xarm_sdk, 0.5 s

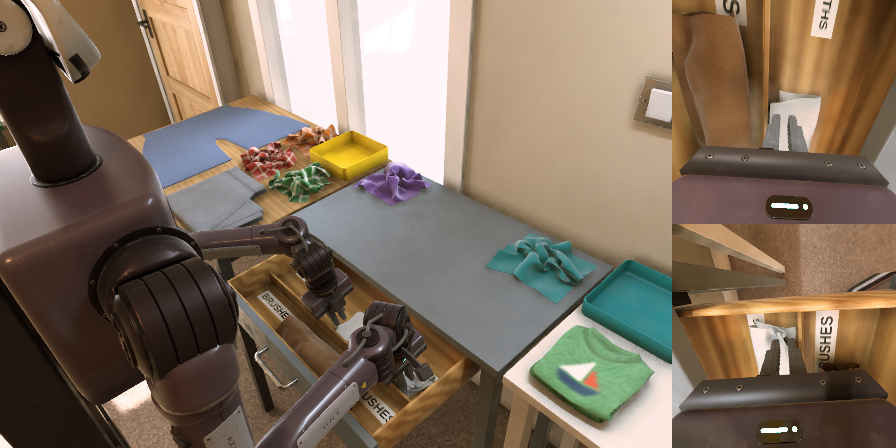R 446 -157 748, 21 1 -98, -98 -1 -21, 11. L 445 70 748, 21 0 -98, 98 1 21, 11. Base. Camera 23 -614 1613, 44 67 -59, 79 -60 -10
right.set_servo_cartesian([445.8, -156.7, 748.0, -167.9, 0.3, -89.2])
right.set_gripper_position(85)
left.set_servo_cartesian([445.0, 69.8, 747.7, 167.8, 0.3, 90.3])
left.set_gripper_position(81)
base.move(0.0, 0.0, 0.0)

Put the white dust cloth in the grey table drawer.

right.set_servo_cartesian([444.5, -157.9, 776.0, -167.7, 0.3, -89.3])
left.set_servo_cartesian([443.6, 69.3, 776.6, 168.0, 0.2, 90.4])
